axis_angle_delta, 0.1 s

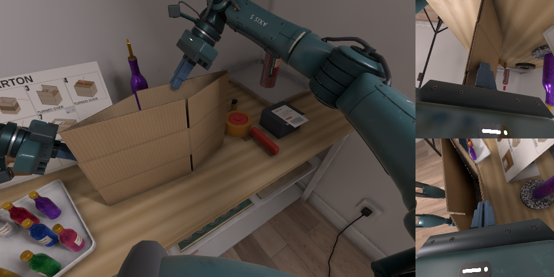R 587 -65 1021, -13 63 -77, 98 20 0, 3. L 487 166 917, 6 -78 -62, 100 8 0, 0. Base. Head -15 44. Camera 108 -21 1279, 70 -19 -69, -26 -97 0

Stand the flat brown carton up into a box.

right position: 0.2 -0.1 -0.2; rotation: -0.09 -0.43 -0.90 0.7; gripper: 0.0
left position: -3.8 -3.5 0.0; rotation: 0.76 0.18 0.62 2.9; gripper: 0.0
base: 0.0 0.0 0.0
